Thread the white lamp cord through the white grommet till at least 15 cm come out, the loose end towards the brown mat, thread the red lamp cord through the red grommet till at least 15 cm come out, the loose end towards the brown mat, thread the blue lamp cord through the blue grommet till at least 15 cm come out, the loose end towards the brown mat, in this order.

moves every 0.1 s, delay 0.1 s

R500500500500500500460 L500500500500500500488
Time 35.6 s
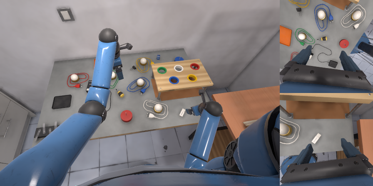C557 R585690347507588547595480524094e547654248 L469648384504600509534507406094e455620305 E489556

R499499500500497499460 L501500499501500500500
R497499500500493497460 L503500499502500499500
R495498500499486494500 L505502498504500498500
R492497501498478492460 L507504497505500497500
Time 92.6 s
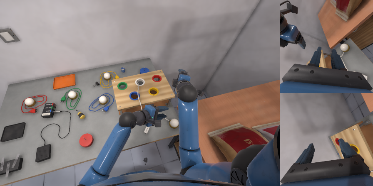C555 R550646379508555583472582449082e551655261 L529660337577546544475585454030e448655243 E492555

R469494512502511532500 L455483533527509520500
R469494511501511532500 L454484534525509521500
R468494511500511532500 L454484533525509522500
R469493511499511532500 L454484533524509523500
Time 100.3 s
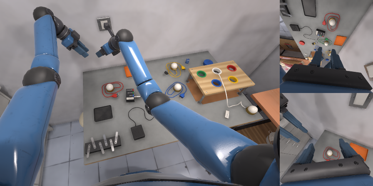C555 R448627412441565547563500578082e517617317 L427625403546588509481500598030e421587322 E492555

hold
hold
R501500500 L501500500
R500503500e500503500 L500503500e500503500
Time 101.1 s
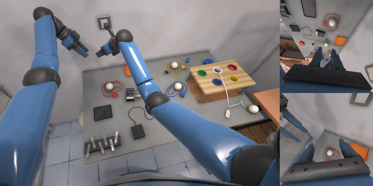C555 R448627412441565547563500578082e517617318 L427625403546588509481500598030e421587322 E492555

R501523500e500521499 L501523500e500521500
R500524500e500522499 L500525500e500522500
R500523500e500522500 L500523500e500522500
R500522499e500522500 L500521500e500522500
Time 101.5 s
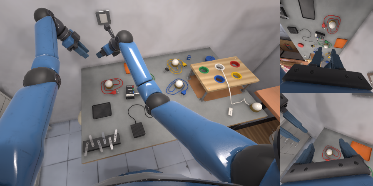C555 R448629412441565547563500578082e517619317 L427627403546588509481501598030e421589321 E492555

R500520499e500521500 L500520499e500521500
R500520500e500520500 L500520499e500521500
R500520500e500520500 L500520500e500521500
R500519500e500521500 L500520500e500520500
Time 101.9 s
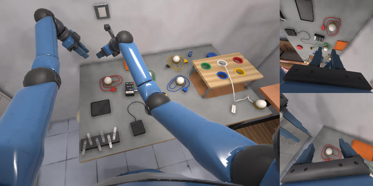C555 R448629412441565547563500578082e518619317 L427627403546588509481500598030e421589321 E492555

R500520500e500521500 L500520500e500521500
R500521499e500521500 L500521500e500522500
R500520499e500521500 L500520499e500521500
R500520500e500520500 L500520499e500521500
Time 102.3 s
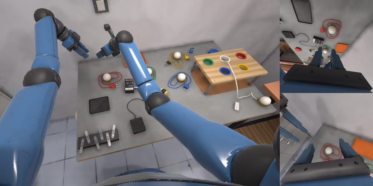C555 R448629412441566547563500578082e518619317 L427627403546588509480500598030e421589321 E492555

R500519500e500520500 L500520500e500520500
R500521499e500521500 L500521500e500521500
R500521500e500521500 L500521500e500521500
R500520500e500521500 L501520499e500521500
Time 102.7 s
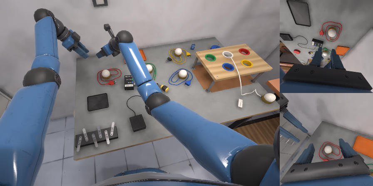C555 R448629412441565547563500578082e517619317 L427627403546588509480500598030e421589321 E492555

R500519500e500520500 L501519500e500521500
R501520499e500521500 L500519500e500520500
R501521499e500521500 L500521499e500521500
R500520500e500520500 L500520499e500521500
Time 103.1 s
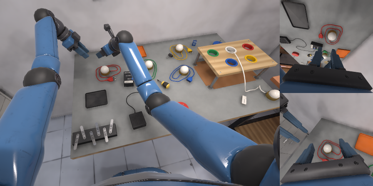C555 R448629412441565547563500578082e518619317 L427627403546588509481500598030e421589321 E492555

R500520500e500520500 L500520500e500520500
R500519500e500520500 L500519500e500520500
R500519499e500520500 L500519500e500520500
R500519499e500520500 L500519500e500520500
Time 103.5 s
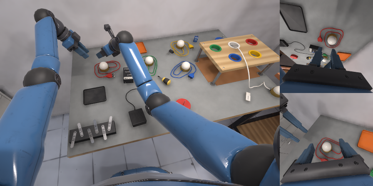C555 R448629412441565547563500578082e518619317 L427627403546588509480500598030e421589321 E492555

R500519499e500520500 L500519499e500520500
R500516500e500519501 L500516499e500519500
R500512500e499517502 L500513500e500517501
R500508500e499511501 L500508500e500511501
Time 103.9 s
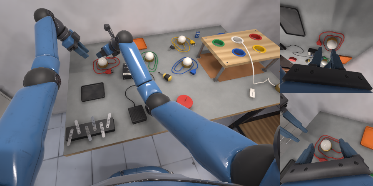C555 R448628412441565547563500578082e517618317 L427626403546588509481500598030e421588322 E492555

hold
L501500499
hold
hold
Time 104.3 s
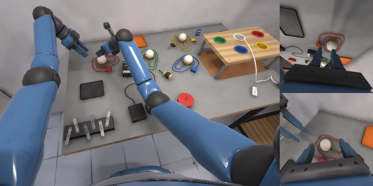C555 R448627412441565548563500578082e517617318 L427625403546588509481500598030e421587322 E492555

hold
R496508501500500500497
R490517502
R483527504
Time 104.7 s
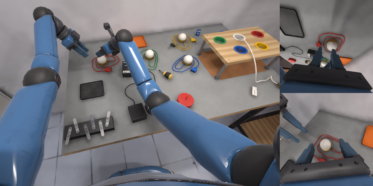C555 R448628412441566547563500578082e517617317 L427625403546588509481500598030e421587322 E492555

R480534506
R485532506
R491526505
R495519503
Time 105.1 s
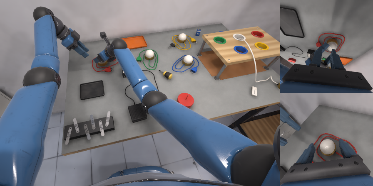C555 R440643415441566547563500578079e514614318 L427625403546588509480500598030e421587321 E492555

R497513502500500500460
R499507501500500500460
R500502500500500500460
R500502499500500499490
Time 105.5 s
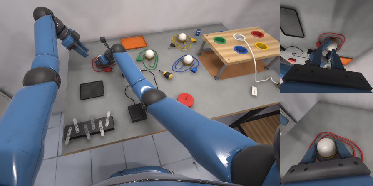C555 R438648416441565547563500578061e513612319 L427625403546588509481500598030e421587322 E492555

R500502499500500500490
R500502499500500500490
hold
hold
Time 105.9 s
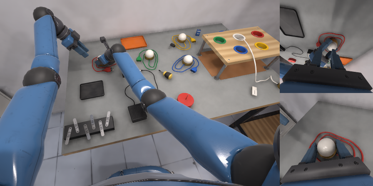C555 R438648416441566547563500578061e513613319 L427625403546588509481500598030e421587322 E492555

R500500500
R501493500
R501483500
R502465501
R505451501 L501499499
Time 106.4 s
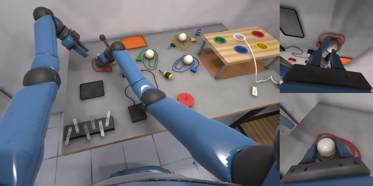C555 R439641415442566547563500578061e513612319 L427625402546588509481501598030e421587321 E492555

R511445504 L506501496
R518446507 L514504493
R529457511 L524508489500499500500
R537470514 L531513486
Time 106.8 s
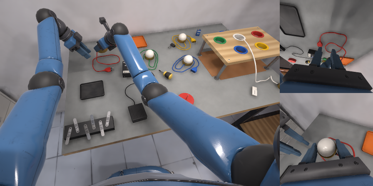C555 R447620419442566547563500578061e516607323 L433627400546588509480500598030e425596320 E492555

R532481512 L531522486500499500500
R521487507 L525527488500499500500
R509493503 L516524492
L507517496
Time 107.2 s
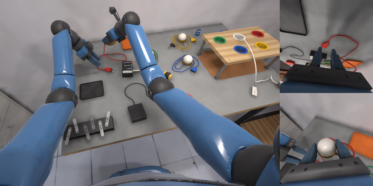C555 R457615422441566547563500578061e520606326 L443637395546588510479500598030e430609314 E492555

R500498499 L503509498
hold
hold
hold
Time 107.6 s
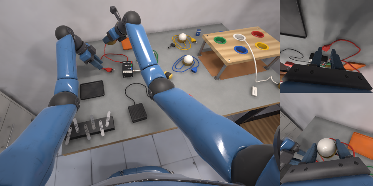C555 R457614422441566547563500578061e520606326 L444640395546588510479500598030e431611313 E492555

L500499499500499500500
hold
R499498499
R498498499 L500499500
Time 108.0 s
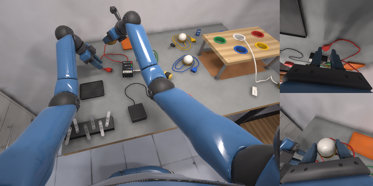C555 R457614422441566547563500578061e520606326 L444640395546588510478500598030e431611313 E492555

hold
hold
hold
L501502501502504500497
L502505504504510500500
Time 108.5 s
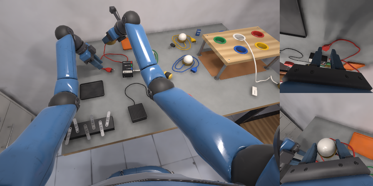C555 R456614422441566547563500578061e520605326 L444640395546588510478500598030e431611313 E492555

L504508508506516501500
L504511510508519501500
L504514508507517500500
L502514505505512500500
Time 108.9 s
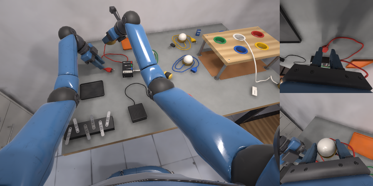C555 R456614422441566547563500578061e520605326 L446645399548588507503491600027e431605317 E492555

L501512503503506501500
L500510501501501501473
L500505499
L500501499
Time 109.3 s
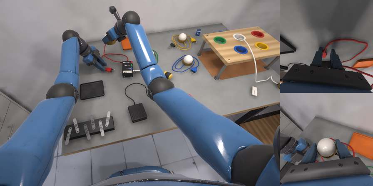C555 R456614422441566547563500578061e520605326 L446650400548588506511488599027e432603318 E492555

hold
hold
hold
hold
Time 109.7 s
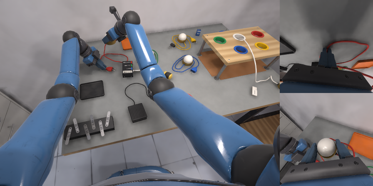C555 R456614422441566547563500578061e520605326 L446650400547588506511488599004e431604318 E492555

hold
hold
hold
hold
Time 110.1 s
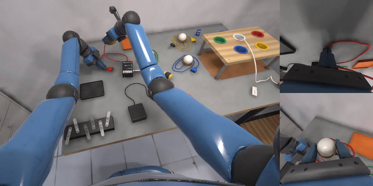C555 R456614422441566547563500578061e520605326 L446650400548588506511488599004e431604318 E492555

hold
hold
R501496499 L500498499
R501493499e500495500 L500494499e500494500
R500488499e500489500 L500490500e500488500
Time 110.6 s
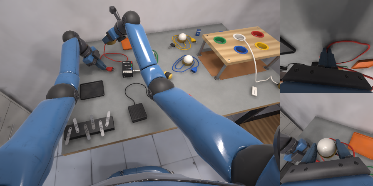C555 R456614422441566547563500578061e520605326 L446650400548588506511488599004e431604317 E492555

R500484499e500485500 L500485500e500484500
R500480499e500482500 L500481499e500482500
R501476499e500479500 L500476499e500479500
R501473499e500477501 L500473499e500478500
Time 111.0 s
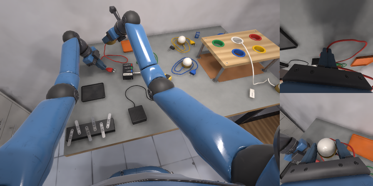C555 R456614422441566547563500578061e520605326 L446650400547588506510488599004e431603317 E492555

R500473499e500477501 L501474499e500478500
R500474499e500478500 L501476499e500478500
R500476499e500479500 L500476499e500478500
R501477499e500479500 L500477500e499478500
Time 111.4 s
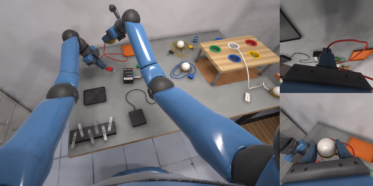C555 R456613422441566547563500578061e520604327 L446648400547588506511488599004e431602318 E492555

R501477499e500479500 L500478500e499478500
R500479499e500480500 L500479499e500479500
R500478499e500480500 L500479499e500480500
R500479499e500481500 L500480499e500480500
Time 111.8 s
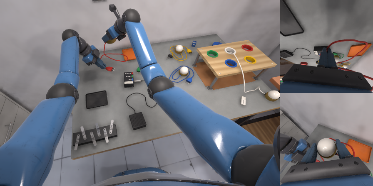C555 R456613422441566547563500578061e520604327 L446648400547588506511488599004e431602318 E492555

R500479499e500481500 L500480499e500480500
R501478499e500480500 L500478499e500480500
R501478499e500480500 L500479499e500479500
R501477499e500479500 L501478499e500479500
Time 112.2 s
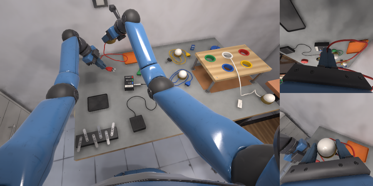C555 R456613422441566547563500578061e520604327 L446648400547588506511488599004e431602318 E492555

R500477499e500479500 L501477499e500479500
R500477499e500480500 L500479499e500479500
R500478499e500480500 L500479499e499479500
R500478499e500480500 L500479499e499479500
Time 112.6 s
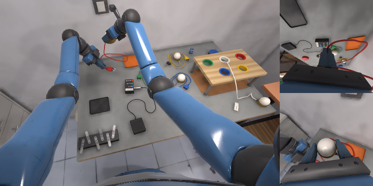C555 R456612422441566547563500578061e520605327 L446648400547588506511488599004e431603318 E492555

R500478499e500480500 L500479499e500479500
R501477499e500480500 L500478499e500479500
R501478499e500480500 L500479499e500479500
R501477499e500480500 L500478499e500478500
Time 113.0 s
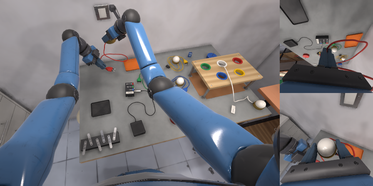C555 R456613422441566547563500578061e520603327 L446648400547588506511488599004e431602318 E492555

R500478498e500480500 L500478499e500478500
R500477499e500479500 L500477500e500478500
R500478499e500480500 L501479499e500479500
R501480499e500481499 L501482499e500480500
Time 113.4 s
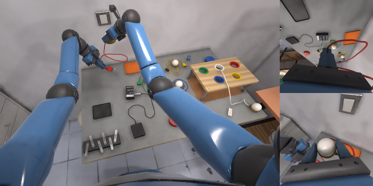C555 R456613422441566547563500578061e520604327 L446648400547588506510488599004e431602318 E492555

R501485499e501484499 L500487499e500481500
R500490499e500490499 L500491499e499488500
R500495499 L500495499e500495500
R500497499 Le500500500
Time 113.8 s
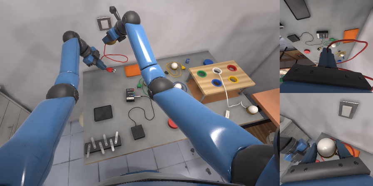C555 R456614422441566547563500578061e520606326 L446650400547588506510488599004e431604318 E492555

L500498500
hold
hold
hold
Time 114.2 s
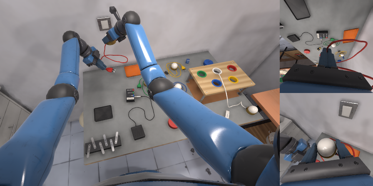C555 R456614422441566547563500578061e520606326 L446650400547588506511488599004e432603317 E492555

hold
R502489498502500502500 L500499499503501501500
R504478497505500504500 L500500500507502502500
R506464495508500506500 L501501500511502503500
R508451493510500508500 L501501500515503505500
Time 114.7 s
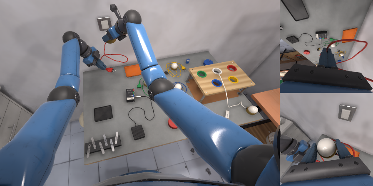C555 R457610422440562550563499578061e521607326 L446650400546588510512483598004e432607316 E492555

R510442491512500509500 L501502499519504508500
R510438491512500510500 L502502499522506510500
R510437491511500510500 L502503498522507512500
R510437492510500509500 L502505498520508513500
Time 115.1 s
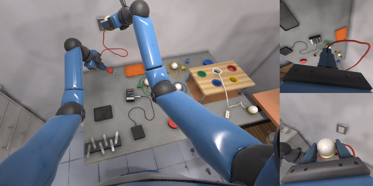C555 R461584419432543559564495577061e524609326 L446652401536587534524456586004e436626303 E492555

R509437493509499508500 L502506498519509514500
R507437493509498507500 L502506498518510516500
R507438494508499507500 L502505497516510517500
R507437494507499506500 L502505497515510518500
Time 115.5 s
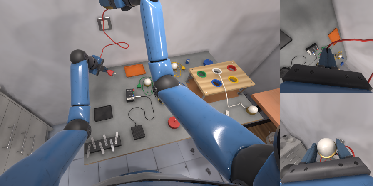C555 R465557416427526563563491577061e525601330 L447654400523581554547443567004e441636292 E492555

R506437493506498506500 L502506496515510519500
R506438493505498506500 L502506495514510519500
R506438493505498505500 L503505495512511520500
R506438494504498504500 L503505496511511521500
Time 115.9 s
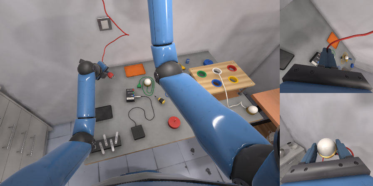C555 R468530414423515563562491578061e526586336 L448657399510573568572448545004e444643282 E492555

R506438494503498504500 L503506496510510521500
R506439493502498504500 L503506495509510521500
R507439493501498504500 L503505495509511522500
R507439493500498503500 L503505495508510522500
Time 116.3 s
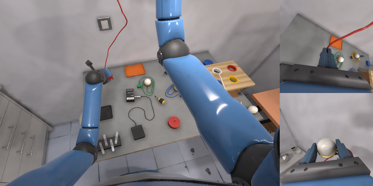C555 R470503411421509560560491580061e527566339 L449660397500564577592470525004e447647274 E492555

R506442493498498502500 L503504495506509519500
R505448493497498502500 L502503495505508516500
R505460494497499501500 L502502497504505512500
R504470496497500501500 L501502498502503507500
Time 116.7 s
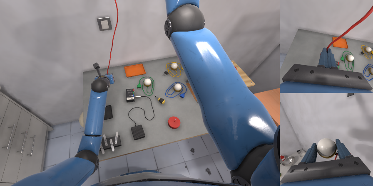C555 R472482409419508557557496582061e529547339 L450662395494557582599493512003e447649270 E492555

R503476497498500501500 L500501499501502503500
R502481498498499501500
R501489498
R501495498
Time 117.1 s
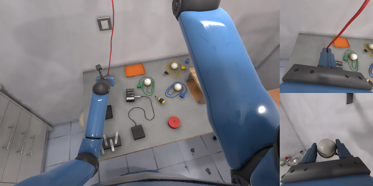C555 R473472408418510556556500583061e531534335 L451662395493554584600499508003e448649268 E492555

hold
hold
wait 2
L499500498
hold
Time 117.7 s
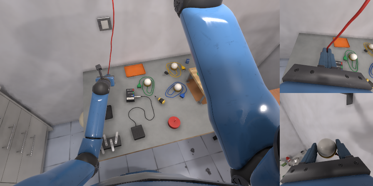C555 R473471408418510556556500583061e531533335 L450662395493554584600499509003e448649268 E492555

hold
hold
B500497499
B499487496
B497474492
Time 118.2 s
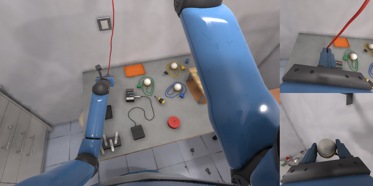C555 R473471408418511556556500583061e533533335 L451663395494554584600499509003e450649268 E492555

L505498500 B496463488
B495457485
B494454484
B495457485
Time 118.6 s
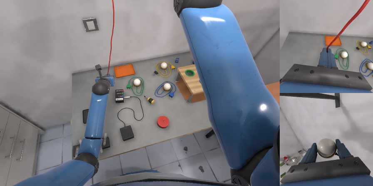C555 R474471408418510556556500583061e531533335 L450662395493554584600499509003e447649268 E492555

B496465489
B498477493
B499490497
B501496498
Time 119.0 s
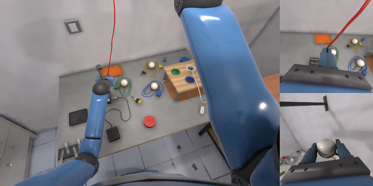C555 R474470408418510556556501583061e529533335 L449662395493554584600500509003e445649268 E492555

B503491497
B505481495
B507471492
B509463489
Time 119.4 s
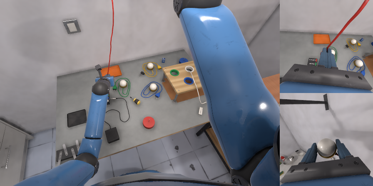C555 R473471408418511556556500583061e534533335 L452662395494554584600498508003e450649268 E492555

B511456487
B512450486
B513445486
B514442485
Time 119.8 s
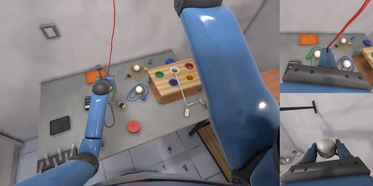C555 R474471408418510556556500583061e531533335 L450662395493554584600499509003e447649268 E492555

B515439483
B516436482
B516433481
B516432481
